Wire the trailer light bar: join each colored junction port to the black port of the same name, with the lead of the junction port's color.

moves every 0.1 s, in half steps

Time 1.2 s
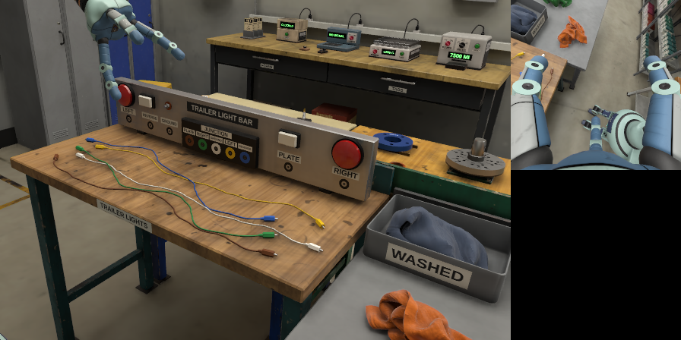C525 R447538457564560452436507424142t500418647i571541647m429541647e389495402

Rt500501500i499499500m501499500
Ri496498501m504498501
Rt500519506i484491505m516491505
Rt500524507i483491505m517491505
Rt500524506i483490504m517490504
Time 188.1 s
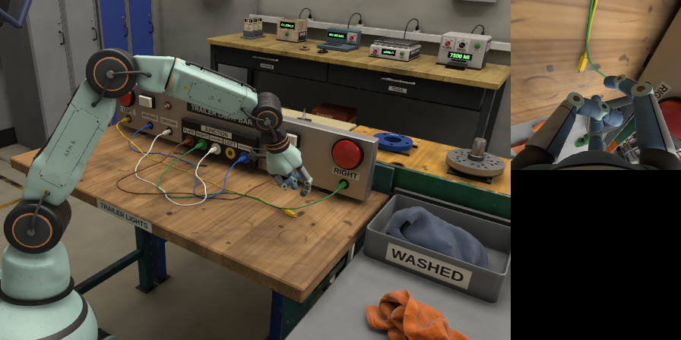C525 R527631516536591517582460540033t500528602i520511646m480511646e422552493

R496500506500564500500
R496500506500564500500
R496502506500566500500
R496502506499566498500
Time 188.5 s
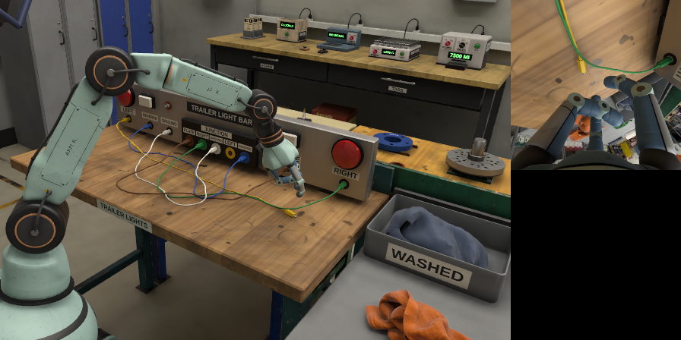C525 R526631517541591498591459497033t500528602i520511646m480511646e420552497

R498500505499566498500
R498500505500564500500
R497506508500566500500
R496510511499564498500
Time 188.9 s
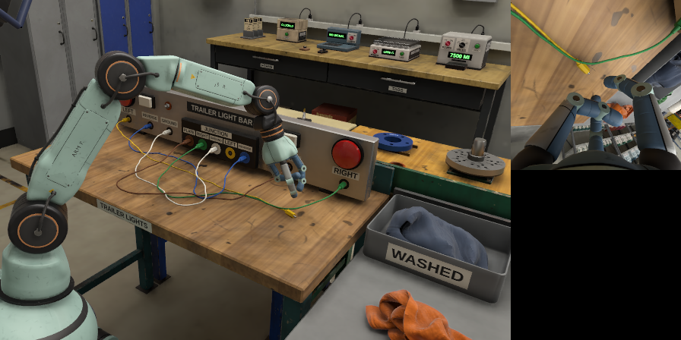C525 R526632518536591479579458455033t500528602i520511646m480511646e424556501

R492516512499556498500
R490522513500544500500
R491522510500534500500
R495516509500524500500
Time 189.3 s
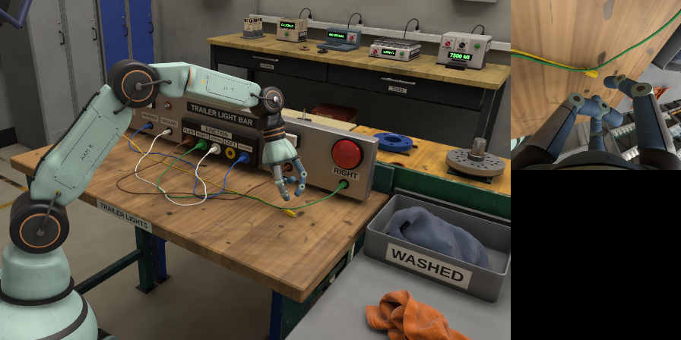C525 R524636520527591468558458430033t500528602i520511646m480511646e429561505

R498508505
hold
R498500501500500500500
hold
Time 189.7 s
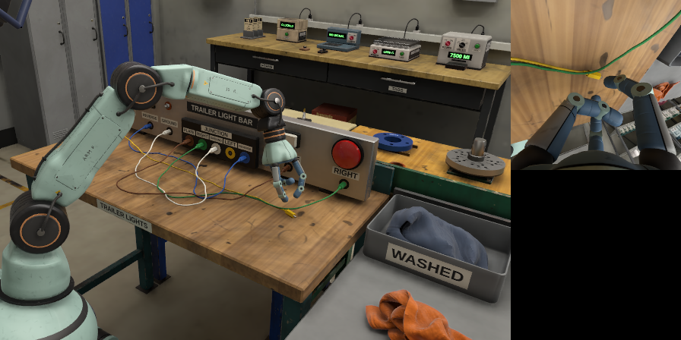C525 R523637520526591466554458427033t500528602i520511646m480511646e430562506

hold
hold
R499516498
R499532498
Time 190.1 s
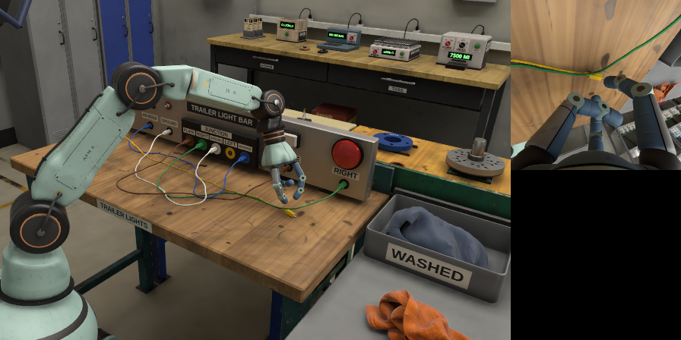C525 R523639520526591466554458427033t500528602i520511646m480511646e430562506

R498544501
R498546501500502500500
R500536500
R500520500
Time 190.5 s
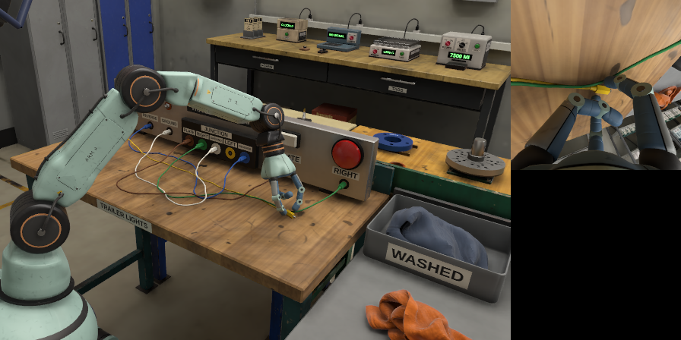C525 R523647520525591466554458427033t500528602i520511647m480511646e432564507

R500508500
R500502500
hold
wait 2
R497502499500498500500
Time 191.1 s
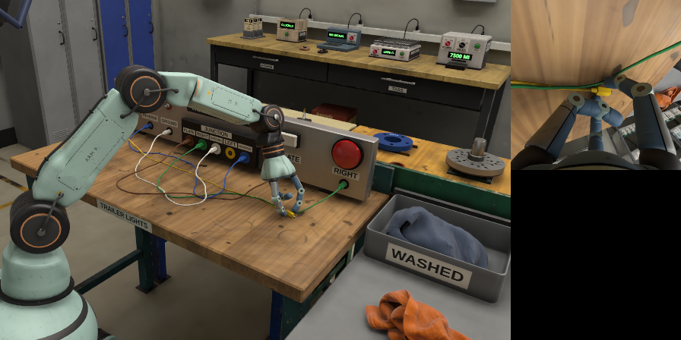C525 R523648521525591466554458427033t500528602i520511647m480511646e432564508

R497502497500496500500
hold
R499500498
hold
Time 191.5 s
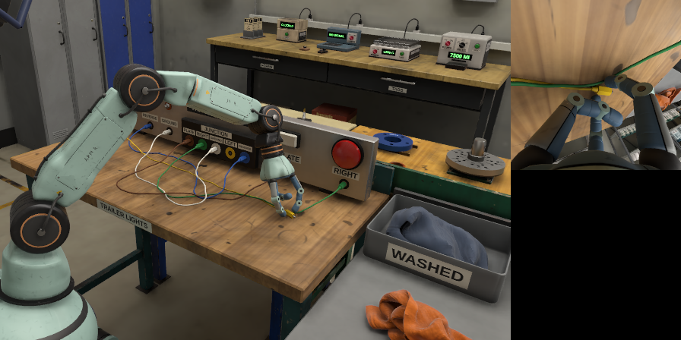C525 R523648520526591467555458428034t500528602i521512647m480511646e432563507

hold
hold
Ri492495500m509495499
Ri486492493m514492493
Ri486492493m514492492
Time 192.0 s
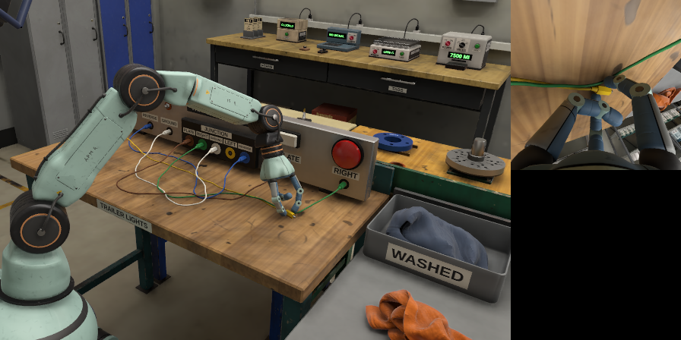C525 R523648520526591467555458428030t500528602i519511648m484509646e432563507

Ri486492493m514492492
Ri486493492m514493491
Ri485494492m514495491
Rm514497491
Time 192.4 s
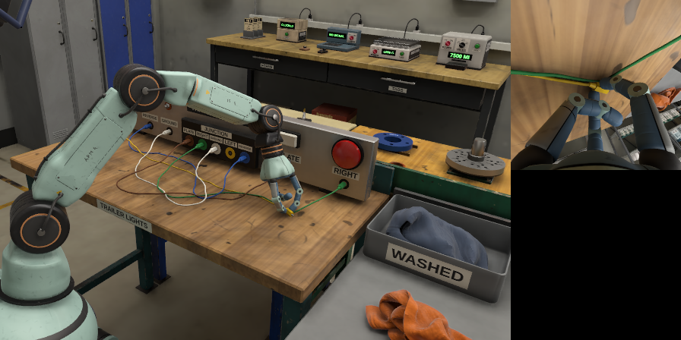C525 R523648520526591467555458428019t500528602i515506644m492501641e432563507

Rt500500499m514499492
Rt500500497
hold
hold
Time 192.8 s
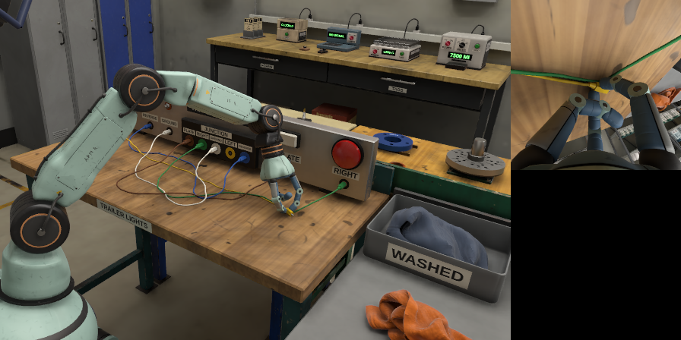C525 R523648520526591467555458428019t500528599i515506644m492501641e432563507

hold
R498484501
R498462501
R493440510500492500500
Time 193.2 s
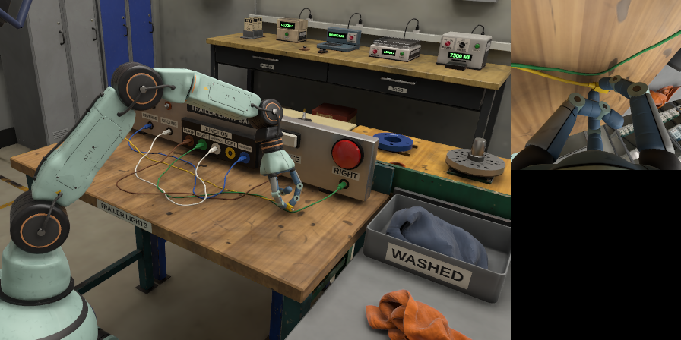C525 R522644520526591467555458428019t500528599i515505644m491501641e431562507

R482434519500480500500
R462448538501462502500
R447472554501448502500
R440486561501442502500
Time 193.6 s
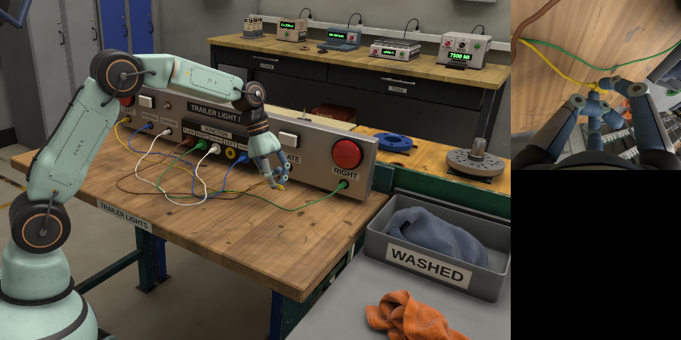C525 R514633530535591476575458449019t500528599i515505644m491501641e420555505

R440490561501440502500
R441490561501440502500
R441490561501440502500
R441492561503440501500
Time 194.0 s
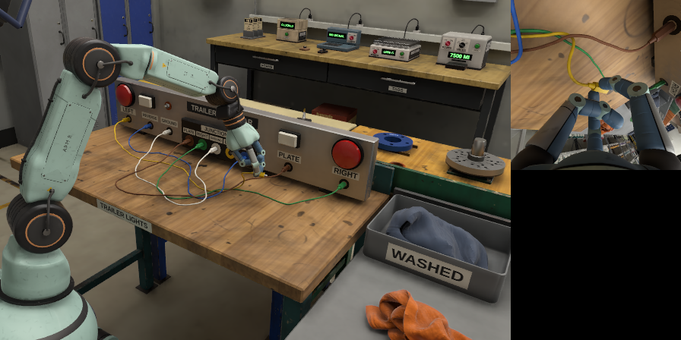C525 R501631544541591494590459488019t500528599i515505644m491501641e408548501

R441492561503440501500
R441490561501440502500
R441490561499440503500
R442492562501438502500
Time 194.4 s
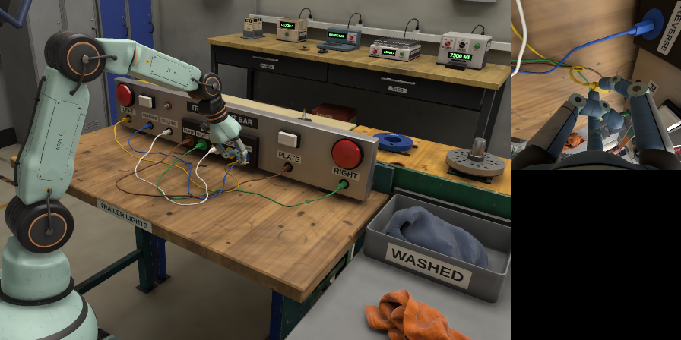C525 R488629558539591512587460529019t500528599i515505644m491501641e401545498

R444492562501438502500
R446490561501440502500
R451492558501444502500
R473494558501450502500
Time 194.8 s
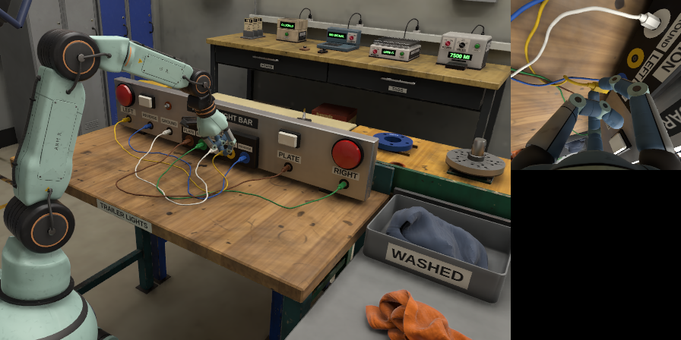C525 R476627571529592527566460563019t500528599i515505644m491501641e398544497

R496498556499460503500
R511500545499472503500
R514500533501482502500
R510498518502490499500
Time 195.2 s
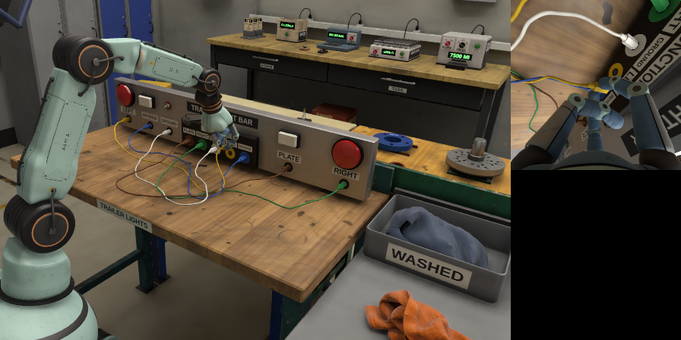C525 R478627581522592532553461575019t500528599i515505644m491501641e404547502

R504500505
hold
hold
hold
hold
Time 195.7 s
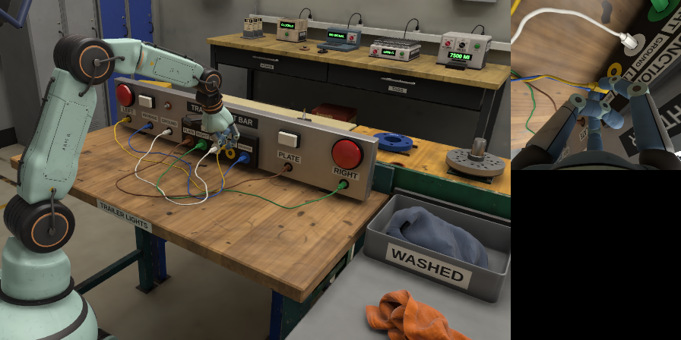C525 R478627581523592532553461575019t500528599i515505644m491501641e404547502

R497512508500498500500
R496526515500496500500
R495538519502494499500
R494540520502492499500
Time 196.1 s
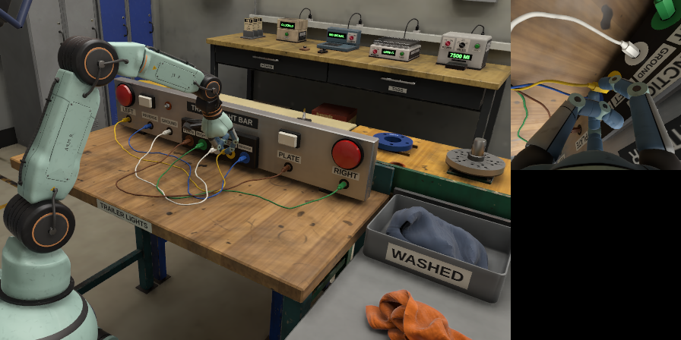C525 R477633584522592533550460577019t500528599i515505644m491501641e406548504

R494532516500492500500
R496520511500496500500
R499508507
R502502504
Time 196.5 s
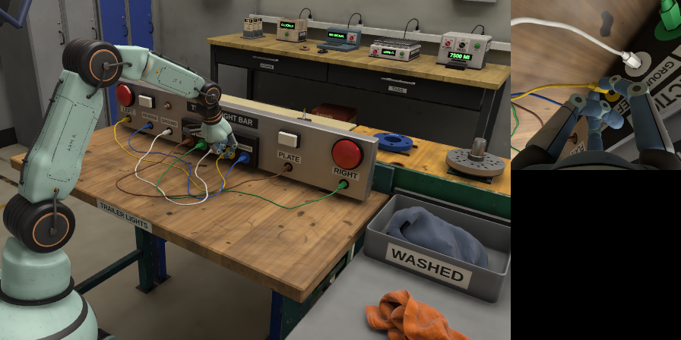C525 R477637586521592534548460578019t500528599i515505644m491501641e407550506

R504500505
R504502505
R502500505
R505500507502500499500
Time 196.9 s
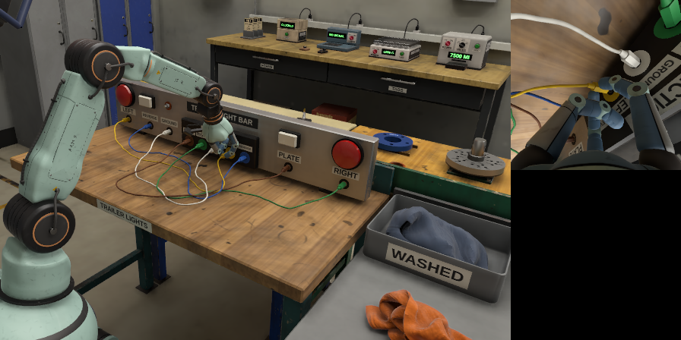C525 R477637587521592534548460578019t500528599i515505644m491501641e408550507

R506500508505500496500
R506500508507500495500
R506498508507500495500
R506500508507500497500
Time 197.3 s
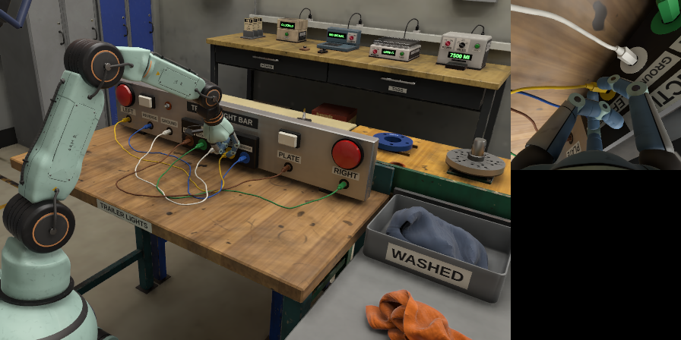C525 R479637589523590537546456577019t500528599i514502643m491499641e408550507

R505500507
hold
hold
Ri504503499m494504502
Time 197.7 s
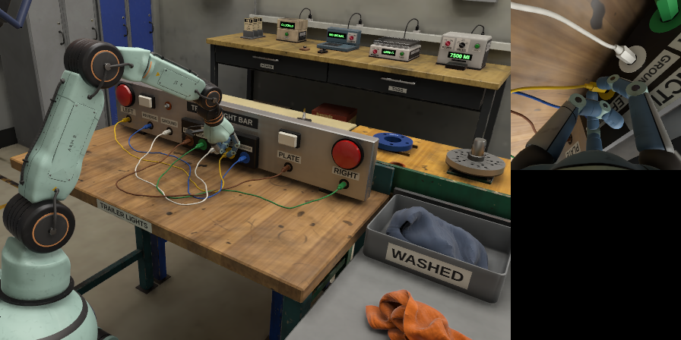C525 R479637589524589539546454576019t500528599i514501643m491498640e408550507

Ri506504499m493504499
Rt500500501i506504499
Ri508505500m493505500
Rt500500502i503505503m492508505
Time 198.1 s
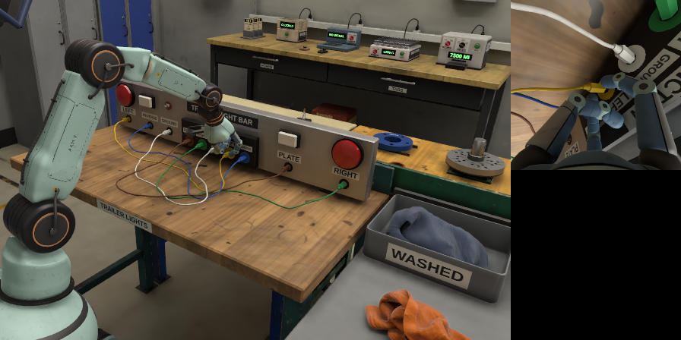C525 R479637590524589539546454576029t500528600i521506642m483503640e408550507

Rt500500502i498504503m497506504
Rt500500502i495502502m501504503
Ri497501503m502502503
Rm501502503
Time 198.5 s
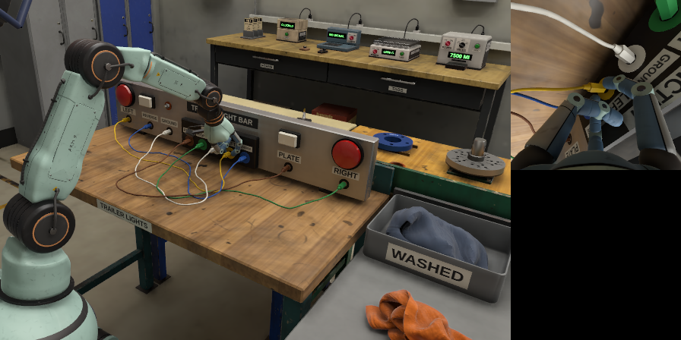C525 R479637590524589539546454576031t500528602i519510646m482509645e408550507

Ri500501502
hold
hold
R492502491500504500500
R484504479502506499500t500500499
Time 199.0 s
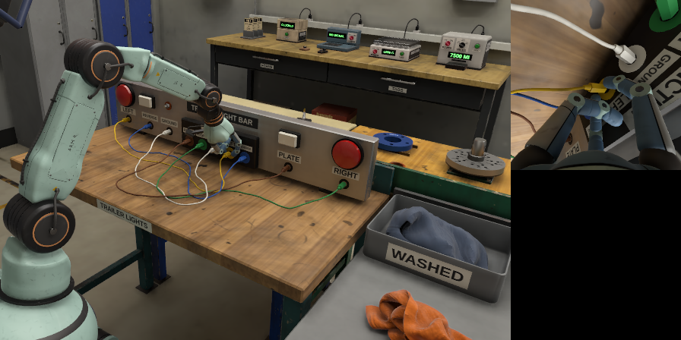C525 R479637589524589539547454575031t500528602i519511647m482510647e407550507

R482506475502508499500
R483506477502508499500
R489504485
Rt500500501
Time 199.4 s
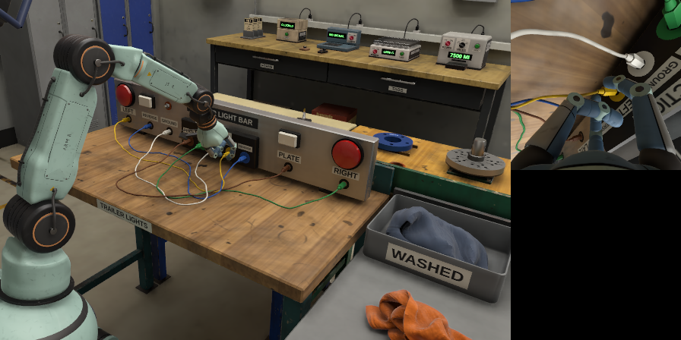C525 R475638584527588539550452572031t500528601i519511647m482510647e404547503

hold
hold
Rt500500499i498499500m503499499
Rt500500499i496498498m504498498
hold
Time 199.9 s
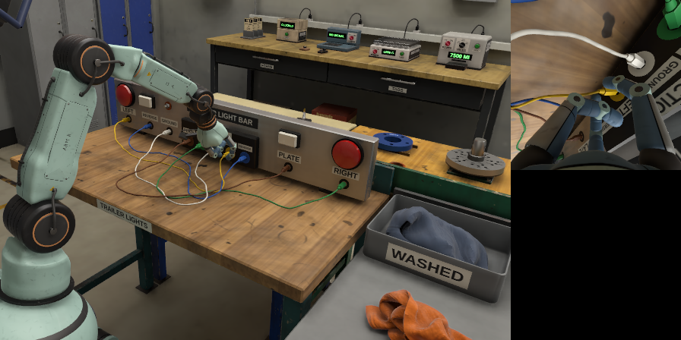C525 R475638584527588539550453572029t500528601i517510646m484510646e404547503

Rt500500501i496498499m503498499
Ri497498498m503498498
Ri497498498m503498498
Ri497498498m503498498
Rt500500499i497498498m503498498
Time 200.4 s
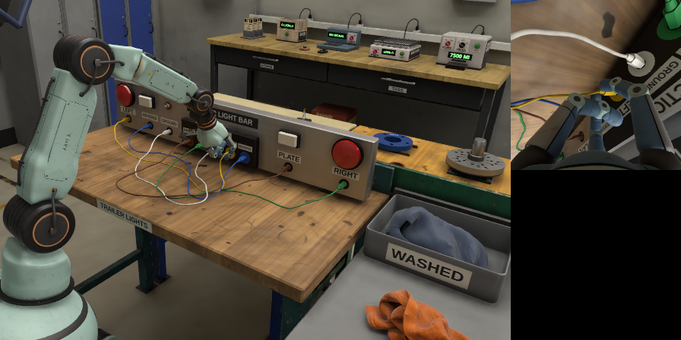C525 R475638584527588539550453573021t500528602i512507643m488507643e404547503

Ri497498498m503498498
Ri497498498m503498498
Rt500499501i497498498m503498498
Ri497498498m503498498
Ri497498498m503498498
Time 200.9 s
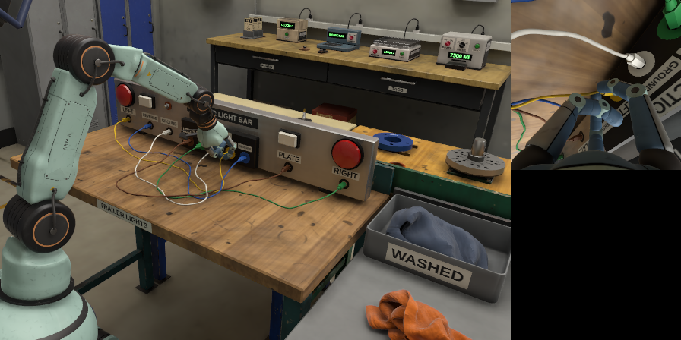C525 R475638584527588539550453573017t500527602i509505641m490506642e404547503

R500502504i497498498m503498498
R500504509t500500499i497499498
R503504512i497499498m503499498
R506502515i496499498m504499498
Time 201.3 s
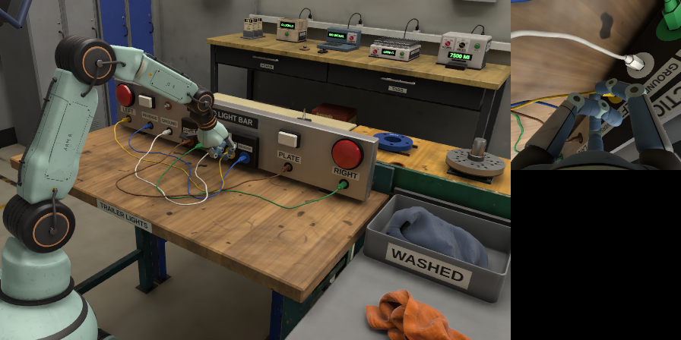C525 R475639585527588539550453573015t500527602i508503640m490504641e405548504

R509500516500502500500t500500499i496500498m504500498
R510500518t500500499i496501498m504501498
R511500519t500499500i496501498
R513500520i496502499m503503500
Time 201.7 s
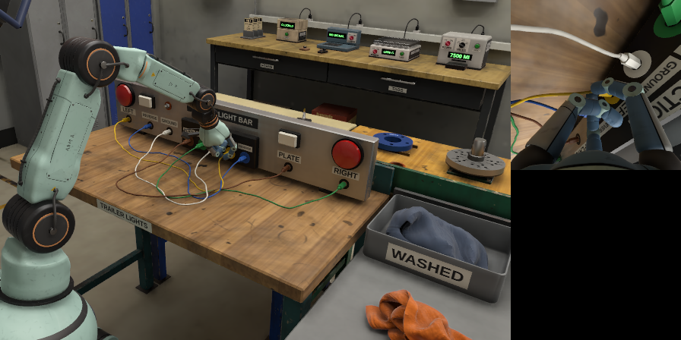C525 R477639588527588538551453572013t500527601i506497637m491498638e406549506

R516500521t500499500i498502500
R513502520t500500499m502505501
R510500518i499506502m501508503
R508502514t500500498i497507502m503509502
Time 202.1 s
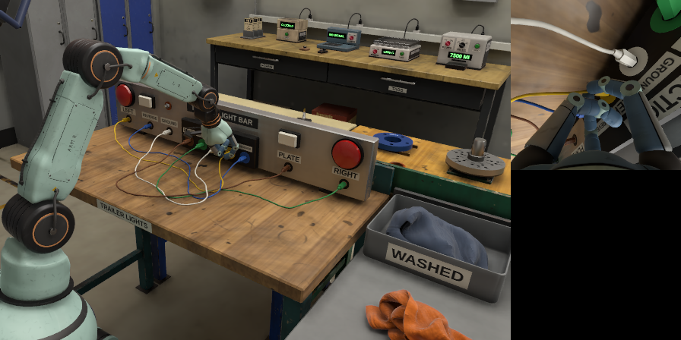C525 R478639590527588538551453572017t500526600i506491634m491492636e407550508

hold
hold
R501502502t500502503
R494502492t500502502
R495502493t500501500
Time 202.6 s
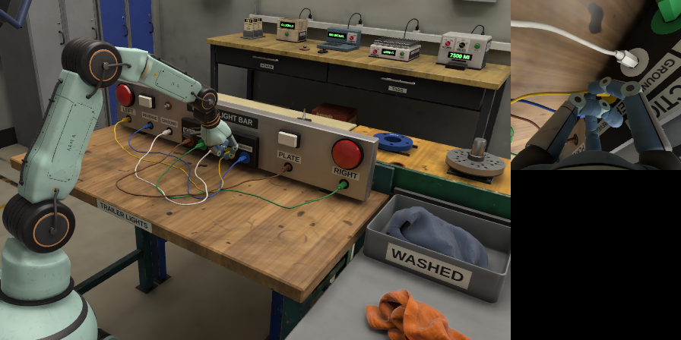C525 R477639589527588539551453572015t500528601i506494636m491496637e406550506

hold
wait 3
Rt500500501
R500500500
Rt500500502
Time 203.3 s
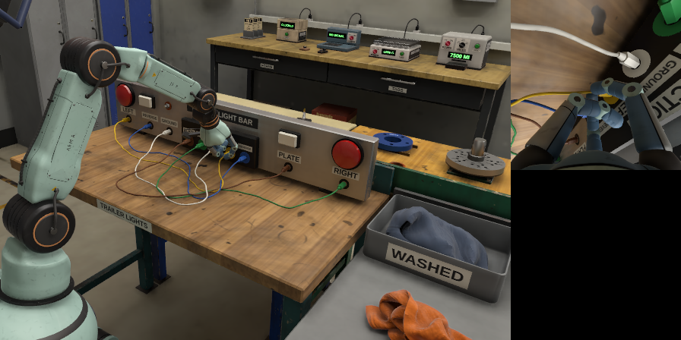C525 R477639588527588539551453572013t500528600i506497637m491499638e406549506

R501500502t500501502
hold
Rt500500498
hold
R502500504
hold
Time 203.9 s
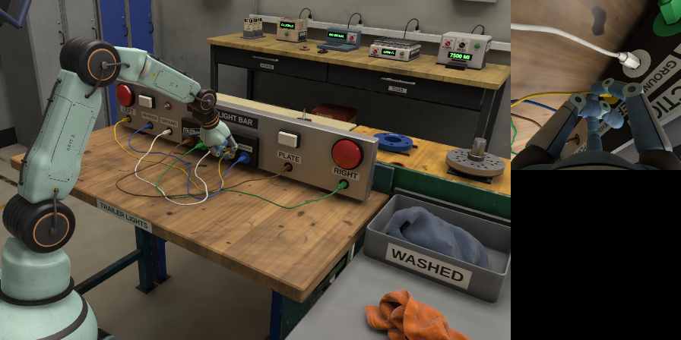C525 R477639588527588539551453572013t500528600i506497637m491499638e406549506

hold
Rt500500501i504508506m492504501
Ri511513508m494504499
R503500503t500500502m494505499
R504500505t500500502i509518507m494505499
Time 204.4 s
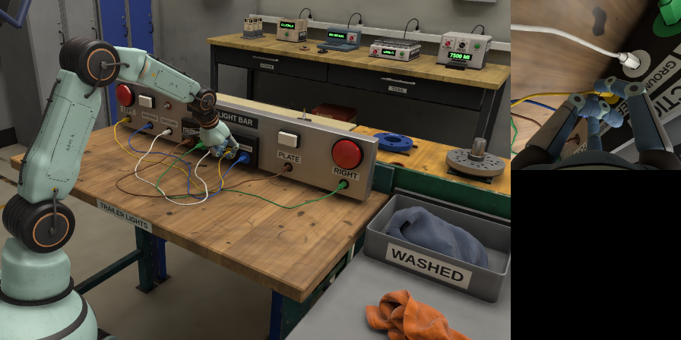C525 R477639588527588539551453572021t500528601i513502642m485503637e406549506

Ri508519507m491506502
Rt500500498i509520505m491505503
Ri508506503m495503504
Ri503496501m502502503
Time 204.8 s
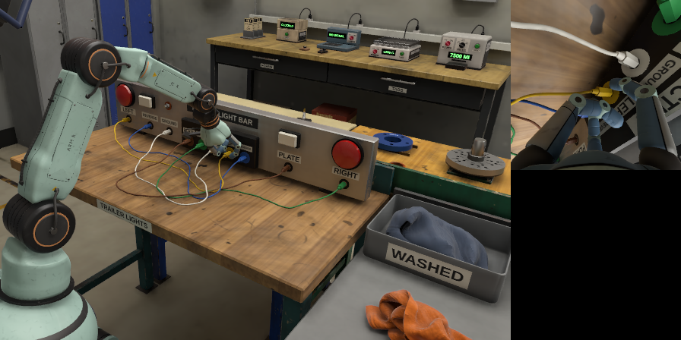C525 R477639589527588539551453572039t500528600i522520648m476508641e406550506

Ri500488499m504501503
Ri498491498m504501502
Rt500500501i498496499m503501503
Rm501501503
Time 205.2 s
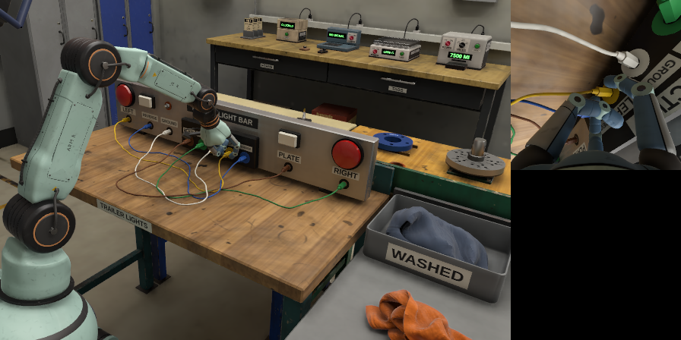C525 R477639589527588539551453572033t500528600i520511646m481510644e406550506

R499498498t500500502i499501500m500502503
R493486488t500500502
R483470477
R471450465
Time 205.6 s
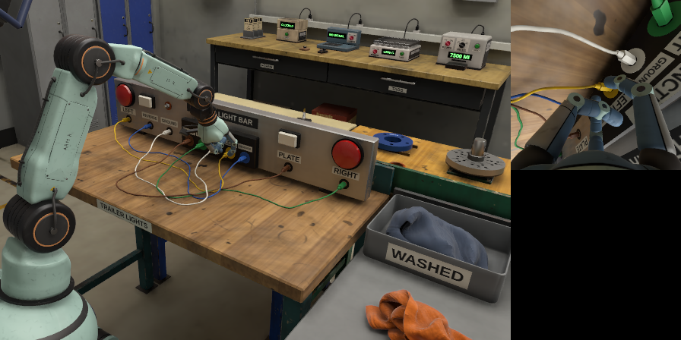C525 R475634585527588539551453572033t500528602i520511646m480512646e404548504

R464440453498498501500
R458434449496500502500
R456436449495500504500
R457438451495500504500
